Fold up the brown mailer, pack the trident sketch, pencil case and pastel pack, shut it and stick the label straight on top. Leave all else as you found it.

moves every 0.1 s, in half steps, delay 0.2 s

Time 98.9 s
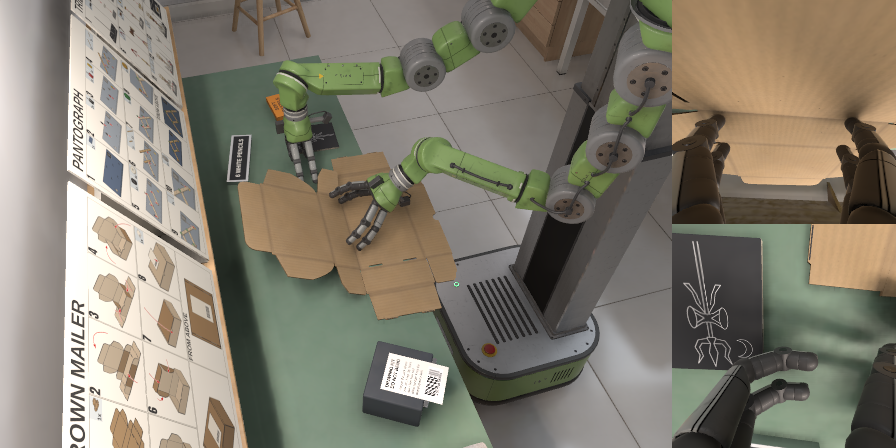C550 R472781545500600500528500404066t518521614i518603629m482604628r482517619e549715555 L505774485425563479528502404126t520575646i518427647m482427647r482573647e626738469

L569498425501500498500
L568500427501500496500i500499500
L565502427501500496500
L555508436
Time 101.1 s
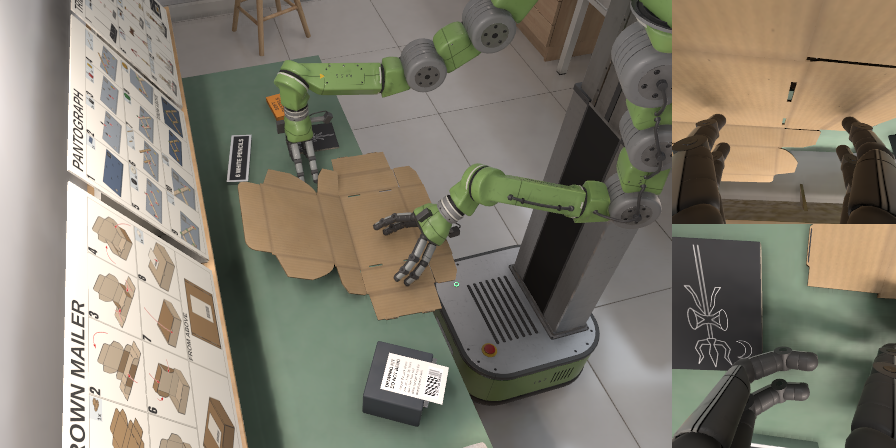C550 R472781545500600500528500404066t518521614i518603629m482604628r482517619e549716555 L528771463428567481526502404126t519573647i518427647m482427647r482573647e650737464

L476500593500506500500t499500500
L477502591501508498500
L480504588501508498500
L488514563
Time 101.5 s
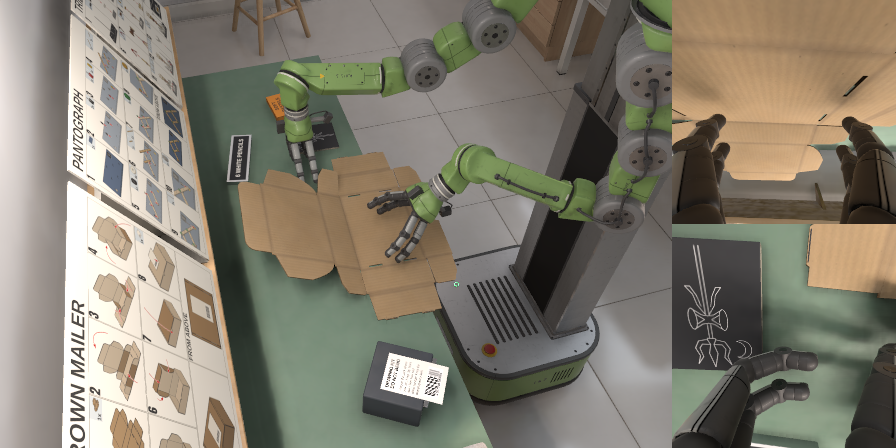C550 R472781545500600500528500404066t518521614i518603629m482604628r482517619e549716555 L524771479427567483523501403126t518573647i518427647m482427647r482573647e641738463

L494524535
L500532513500502500500
R501498498 L502530507
L503520503
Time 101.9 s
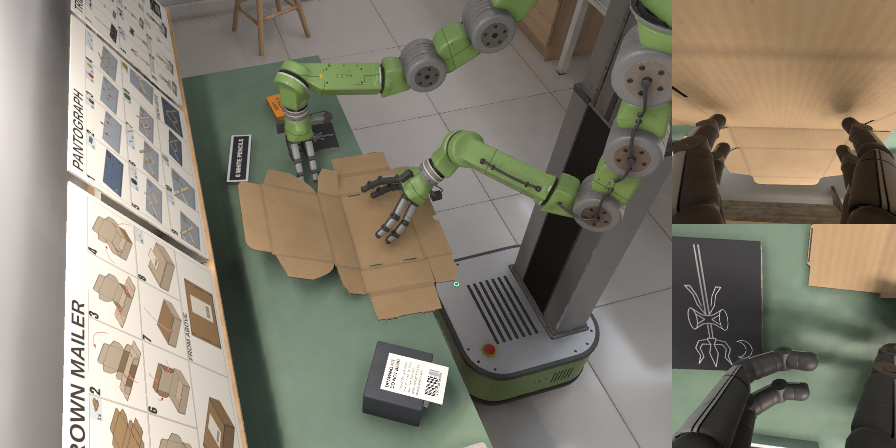C550 R472781545500600500528500404066t518521614i518603629m482604628r482517619e549716555 L521775490427567485521500402126t518573647i518427647m482427647r482573647e636738465

Lt501498501
Lt502497501
hold
L504520498t503496501
